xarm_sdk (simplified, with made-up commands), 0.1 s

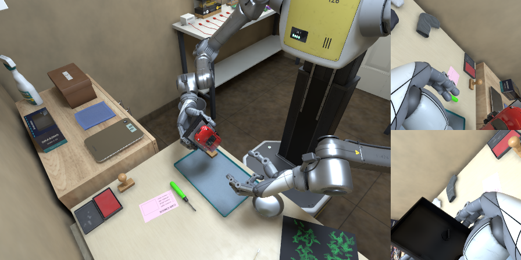R 588 -57 212, -2 99 -10, 88 -3 -47, 82, tips 11 2 134, 25 100 136, 6 101 135, -11 101 131. L 585 120 205, -3 -99 -12, -88 -3 47, 77, tips 11 -4 134, 25 -97 136, 7 -98 135, -11 -43 71. Base. Camera 919 392 777, -40 -59 -70, -77 63 -8
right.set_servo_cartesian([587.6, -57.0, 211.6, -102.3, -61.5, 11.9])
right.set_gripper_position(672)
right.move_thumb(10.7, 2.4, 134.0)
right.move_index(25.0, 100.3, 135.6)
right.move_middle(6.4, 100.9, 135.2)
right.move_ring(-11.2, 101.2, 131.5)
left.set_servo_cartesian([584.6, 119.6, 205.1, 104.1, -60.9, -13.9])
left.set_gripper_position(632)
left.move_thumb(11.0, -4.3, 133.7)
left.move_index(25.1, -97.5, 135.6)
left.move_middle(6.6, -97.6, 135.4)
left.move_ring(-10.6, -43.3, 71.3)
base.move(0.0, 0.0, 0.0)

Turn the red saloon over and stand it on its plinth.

right.set_servo_cartesian([592.3, -64.2, 214.1, -88.8, -60.5, -1.8])
right.set_gripper_position(552)
right.move_thumb(12.7, 43.4, 129.0)
right.move_index(23.9, 79.3, 136.2)
right.move_middle(6.3, 88.1, 134.2)
right.move_ring(-11.2, 95.3, 131.4)
left.set_servo_cartesian([588.3, 77.0, 212.1, 95.5, -60.2, -4.8])
left.set_gripper_position(628)
left.move_thumb(10.8, -4.6, 133.5)
left.move_index(25.2, -97.3, 135.6)
left.move_middle(6.6, -97.4, 135.4)
left.move_ring(-10.6, -43.1, 71.0)
